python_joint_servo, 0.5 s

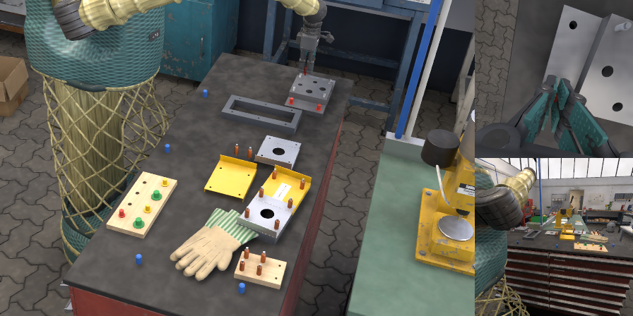R joints 118 -18 55 80 -50 -57 65, 633 363 60, 1 -1 -100, 21 -98 1, 5. Torso joints 713. Base. Camera 1363 -1544 1214, -36 69 -62, 86 50 7
arm.servo_j([2.065, -0.313, 0.953, 1.403, -0.871, -0.999, 1.133])
arm.gripper.move(0.005)
torso.move(0.713)
base.move(0.000, 0.000, 0.000)

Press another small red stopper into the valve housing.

arm.servo_j([2.046, -0.319, 0.938, 1.407, -0.886, -0.979, 1.144])
arm.gripper.move(0.000)
